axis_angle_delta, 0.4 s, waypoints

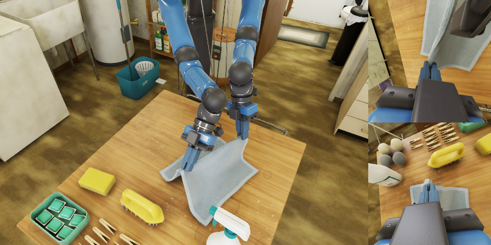R 835 -311 151, 47 -49 -74, -79 -61 -10, 5. L 746 -88 144, 34 5 -94, -84 -43 -33, 7. Camera 1285 -427 805, -69 16 -70, 23 97 0

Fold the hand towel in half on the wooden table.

right position: -1.0 -1.4 4.0; rotation: 0.06 -0.19 -0.98 13.9; gripper: 0.0
left position: 4.5 -0.3 3.8; rotation: 0.09 -0.60 -0.80 17.3; gripper: 0.8
